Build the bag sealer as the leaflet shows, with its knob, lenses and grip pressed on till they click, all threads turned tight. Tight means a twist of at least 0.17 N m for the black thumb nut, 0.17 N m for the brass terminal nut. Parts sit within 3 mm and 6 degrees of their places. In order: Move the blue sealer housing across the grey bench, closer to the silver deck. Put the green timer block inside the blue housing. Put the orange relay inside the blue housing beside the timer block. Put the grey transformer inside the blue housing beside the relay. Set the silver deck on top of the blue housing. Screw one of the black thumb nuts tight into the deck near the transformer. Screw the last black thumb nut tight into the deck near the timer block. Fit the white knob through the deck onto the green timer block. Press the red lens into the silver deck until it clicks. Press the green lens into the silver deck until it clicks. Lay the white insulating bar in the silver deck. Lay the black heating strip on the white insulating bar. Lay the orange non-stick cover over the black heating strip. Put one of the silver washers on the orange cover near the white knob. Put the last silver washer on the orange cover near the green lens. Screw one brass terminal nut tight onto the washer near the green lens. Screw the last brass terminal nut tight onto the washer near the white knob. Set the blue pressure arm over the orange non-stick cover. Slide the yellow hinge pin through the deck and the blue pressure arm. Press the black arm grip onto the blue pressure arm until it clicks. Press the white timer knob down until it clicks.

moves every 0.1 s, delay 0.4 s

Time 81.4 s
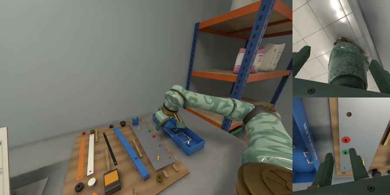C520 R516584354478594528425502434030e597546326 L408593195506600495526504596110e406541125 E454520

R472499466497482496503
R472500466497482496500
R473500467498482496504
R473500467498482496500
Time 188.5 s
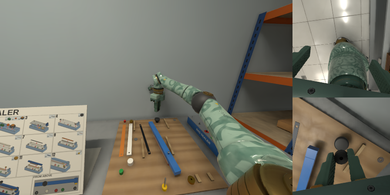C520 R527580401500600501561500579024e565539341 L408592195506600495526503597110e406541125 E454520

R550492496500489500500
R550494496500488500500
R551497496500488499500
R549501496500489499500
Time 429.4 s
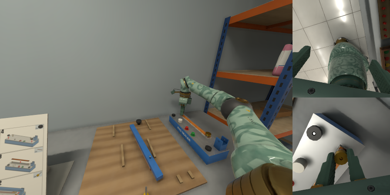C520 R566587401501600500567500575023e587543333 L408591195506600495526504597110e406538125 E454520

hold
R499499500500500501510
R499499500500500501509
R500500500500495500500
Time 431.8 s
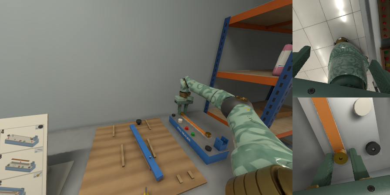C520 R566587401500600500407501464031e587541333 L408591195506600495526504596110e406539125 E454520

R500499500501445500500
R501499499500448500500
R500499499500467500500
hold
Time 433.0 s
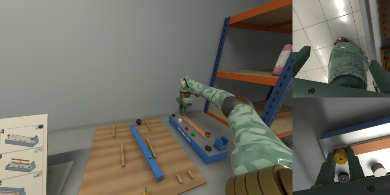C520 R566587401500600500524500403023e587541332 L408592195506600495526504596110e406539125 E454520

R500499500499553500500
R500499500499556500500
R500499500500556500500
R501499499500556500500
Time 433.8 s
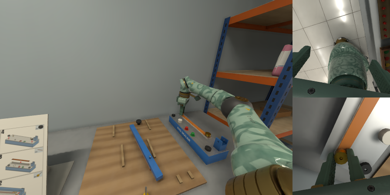C520 R565588401501600500426500433022e587542333 L408592195506600495526504596110e406539125 E454520

R500499499499555501500
R500500499500556501500
R500500499500556501500
R499500499499555501500
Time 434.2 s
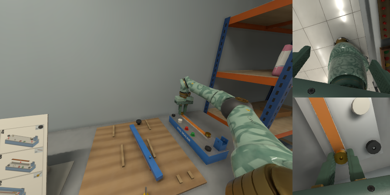C520 R566588401501600500400501510022e587542333 L408592195506600495526504596110e406539125 E454520

R499500499499556501500
R499500499500556501500
R499500499500555501500
R499500500499556501500
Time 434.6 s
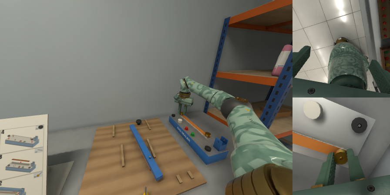C520 R566588401501600500440500580022e587543333 L408592195506600495526504596110e406539125 E454520

R499500500499556501500
R499500500500555501500
R499500500500555501500e501498500
R499500500500552501500
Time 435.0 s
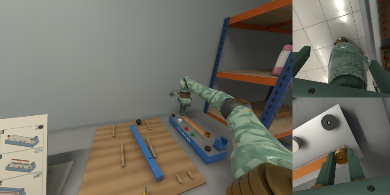C520 R566588401501600500520500598022e586543333 L408592195506600495526504596110e406539125 E454520

R499500500500533501500
hold
hold
hold
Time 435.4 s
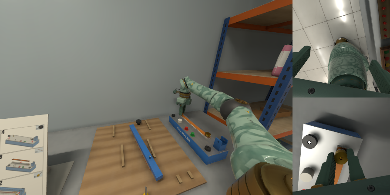C520 R565588401501600500586499551022e586544333 L408592195506600495526504596110e406539126 E454520

R499500500500500501510
R499500500500500501509
hold
hold
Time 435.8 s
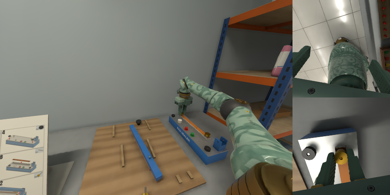C520 R565588401501600500594499534022e587544333 L408592195506600495526504596110e406539126 E454520

R501499500500487500500
R501499500500466500500
R500499500500451500500
R500499499500446500500
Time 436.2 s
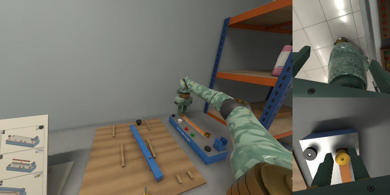C520 R565588401500600500594500534031e587544333 L408592195506600495526504596110e406539125 E454520

R501499499501446499500
R501500500501446499500
R501500500501446500500
R500499500500446500500
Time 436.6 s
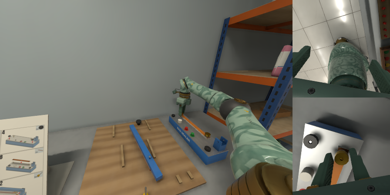C520 R565588401500600500555500583031e586544333 L408592195506600495526504596110e406539125 E454520

R500499499500446500500
R500499500501445500500
R501499500501445500500
R500499500500446500500
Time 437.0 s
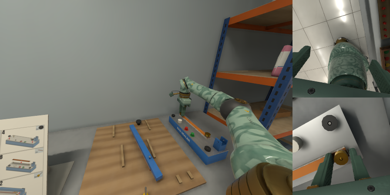C520 R565588401500600500478500597031e586543333 L408592195506600495526504596110e406539125 E454520

R500500499500458500500
R500500499501479500500
hold
hold
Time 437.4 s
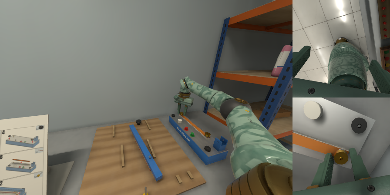C520 R565588401500600500414500550031e586543333 L408592195506600495526504596110e406539125 E454520

R500499500500501500469
hold
hold
hold
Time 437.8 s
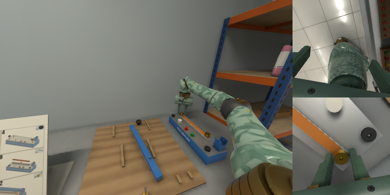C520 R565588401500600500406500533031e587543333 L408592195506600495526504596110e406539125 E454520

R500499500500512500500e499496500 Le501500500
R500499500499533500500
R500499500499548500500
R500499500500554500500
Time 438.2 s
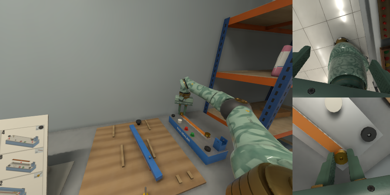C520 R565588401500600500406500534023e587543333 L408592195506600495526504596110e406539125 E454520

R500499500500555500500
R500500500500554500500
R500500500500554500500
R500500500500554501500
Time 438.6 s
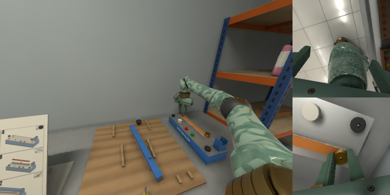C520 R565588401500600500444500583023e586543333 L408592195506600495526504596110e406539125 E454520

R500500500500554501500
R500500500499555501500
R500500500499556500500
R500500499499557500500
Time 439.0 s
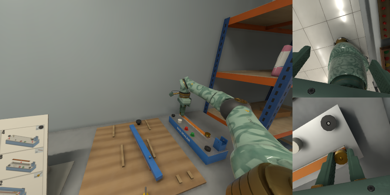C520 R565588401500600500520500598023e587543333 L408592195506600495526504596110e406539125 E454520

R500500499500544500500
R500500499500522501500
hold
hold
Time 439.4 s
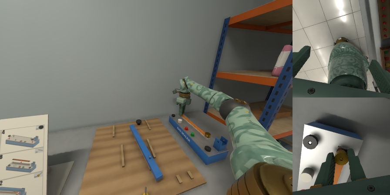C520 R565588401501600500585499553025e586544333 L408592195506600495526504596110e406539125 E454520

R500499499500521500500
R500499499499539500500
R500499499499529500500
R500500500500512500500
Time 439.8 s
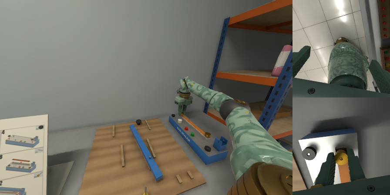C520 R565588401500600500594500535023e586544333 L408592195506600495526504596110e406539125 E454520

hold
hold
R500500500500501501510
R500500500500501501509
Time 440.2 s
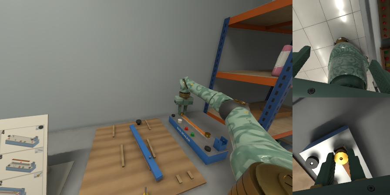C520 R565588401501600500600499499024e586545333 L408592195506600495526504596110e406539125 E454520

hold
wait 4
R500499499
R500497499
R500487499
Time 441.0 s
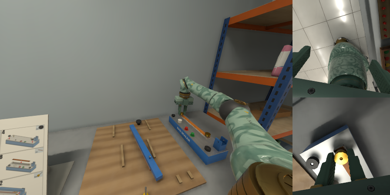C520 R565588401500600500600500498033e586545333 L408592195506600495526504596110e406539125 E454520

R499477499
R492472497500497500500
R486473494500493500500
R484482493500488499500
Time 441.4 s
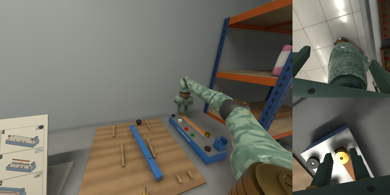C520 R565586401500600500600500498033e586544333 L408592195506600495526504596110e406539125 E454520

R486492494500484499500
R487498495500482500500
R486500495500481500500
R486500494500481500500
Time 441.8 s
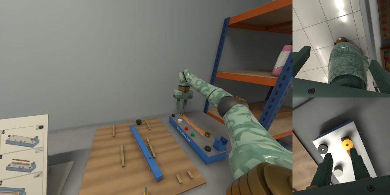C520 R560575399500600500600500508033e584541334 L408592195506600495526504596110e406539125 E454520

R487499494500482500500
R487499494500482500500
R486499495500482500500
R487500495500482500500
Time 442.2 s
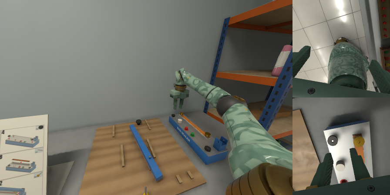C520 R554575397501600500594499535033e583541335 L408592195506600495526504596110e406539125 E454520

R487500494500482500500
R487500494500481501500
R487499495500481500500
R487499495500482500500
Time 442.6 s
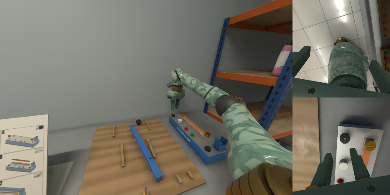C520 R548575395501600500580499560033e582541335 L408592195506600495526504596110e406539125 E454520

R486499494500482500503
R486500494500482500500
R487500495500482500500
R487499495500482500500
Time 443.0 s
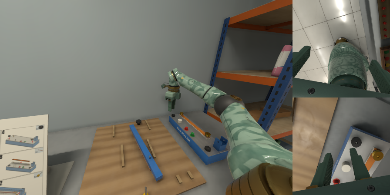C520 R542575393501600500560499580033e581540336 L408592195506600495526504596110e406539125 E454520

R487499494500482500500
R487500494500482500500
R487500495500481500500
R487501495500481500500
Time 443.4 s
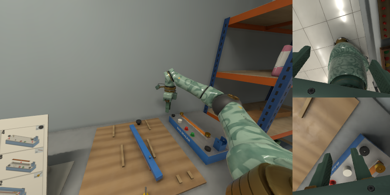C520 R536575391501600500536500593036e579540336 L408592195506600495526504596110e406539125 E454520

R487501494500482501500
R487501494500482500500e495496502
R487500495500483500500e494495502
R492499497500490500500
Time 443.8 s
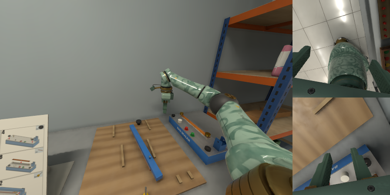C520 R530576388501600500509500600036e577540337 L408592195506600495526504596110e406539125 E454520

R498500499
hold
hold
R495500497500492500500
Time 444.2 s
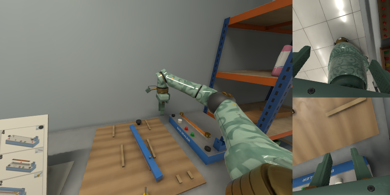C520 R525576387501600500486500599036e575538338 L408592195506600495526504596110e406539125 E454520

R489501495500484500500
R485502494500481500500
R485502494500482500500
R486502494500482501500
R486502494500481501500
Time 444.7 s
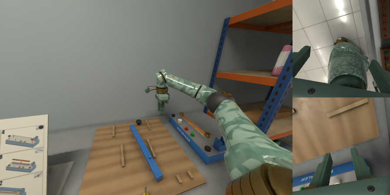C520 R524576386501600500478500597036e574538338 L408592195506600495526504596110e406539125 E454520

R486502494500481500500
R486502494501482500500
R486502494500482500500
R486502494500482500503
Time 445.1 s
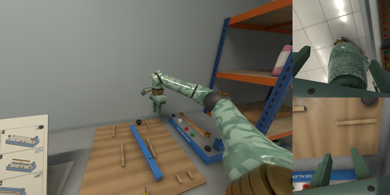C520 R517577384500600500451500587036e571538339 L408592195506600495526504596110e406539125 E454520

R486503495500482500500
R486503495500482500500
R486503494500482500500
R486503494500482500500
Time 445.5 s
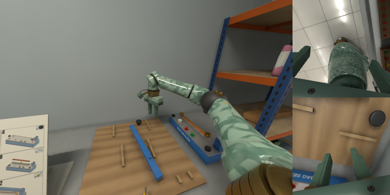C520 R511579381501600500429501570036e568538340 L408592195506600495526504596110e406539125 E454520

R486503494500481501500
R486503494500481501500
R486503494500482500500
R486503494501482500500
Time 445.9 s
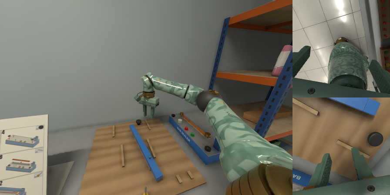C520 R505580379501600500413501548039e564537341 L408592195506600495526504596110e406539125 E454520

R487503494500482500500
R486503494500482500500
R486503495500482500500
R486503495500481500500
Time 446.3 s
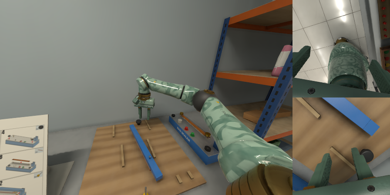C520 R498582377501600500402501522039e560537342 L408592195506600495526504596110e406539125 E454520

R486503494500482501500
R486503494500482501500
R487503494500482500500
R487503495501483500500
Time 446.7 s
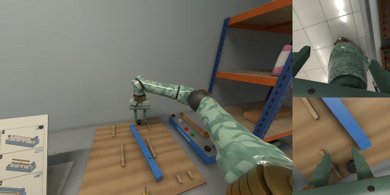C520 R492583374501600500400501494039e555537343 L408592195506600495526504596110e406539125 E454520

R489505495501487500500
R492507496500492500500
R495505498
hold
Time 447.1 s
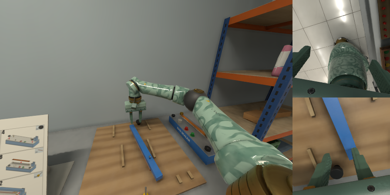C520 R486585372501600500406500467039e551537343 L408592195506600495526504596110e406539125 E454520

hold
hold
R504505495
R507512490500501500500
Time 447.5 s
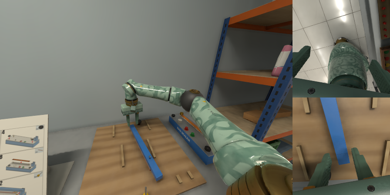C520 R483587371501600500410501457039e549537343 L408592195506600495526504596110e406539125 E454520

R506517492
R502519497
R500517499
R500513500
